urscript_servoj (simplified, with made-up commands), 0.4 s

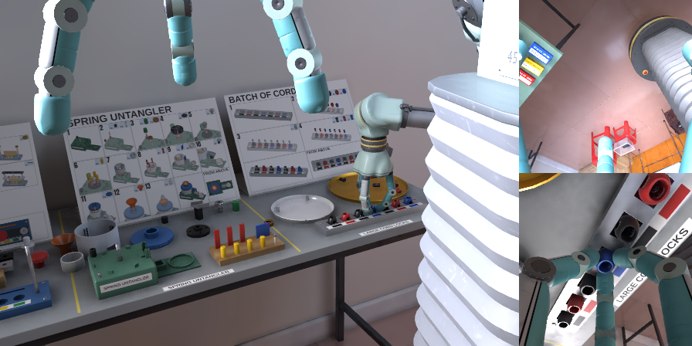R joints -37 25 42 115 80 -118 -88, 119 -512 33, 0 0 -100, -28 96 0, 16, tips 0 -15 147, 14 9 146, -14 8 147. L joints 123 37 -109 80 -105 118 -90, 538 260 497, 0 0 -100, 0 -100 0, 142, tips 0 82 147, 71 -41 147, -71 -41 147. Torso joints 470. Base. Camera 536 581 553, -12 -93 -34, -99 15 -5
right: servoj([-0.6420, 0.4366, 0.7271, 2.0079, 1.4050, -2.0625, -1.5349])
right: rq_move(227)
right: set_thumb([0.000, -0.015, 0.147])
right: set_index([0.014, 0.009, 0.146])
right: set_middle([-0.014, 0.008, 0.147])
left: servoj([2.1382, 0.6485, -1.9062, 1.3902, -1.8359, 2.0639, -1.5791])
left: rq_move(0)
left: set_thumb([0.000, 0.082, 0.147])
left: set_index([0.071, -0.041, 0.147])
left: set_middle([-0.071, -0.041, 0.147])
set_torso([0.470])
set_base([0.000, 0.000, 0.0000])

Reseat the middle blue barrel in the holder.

right: rq_move(226)
right: set_thumb([0.000, -0.016, 0.147])
right: set_index([0.015, 0.009, 0.146])
right: set_middle([-0.015, 0.008, 0.147])
set_base([0.000, 0.000, 0.0005])
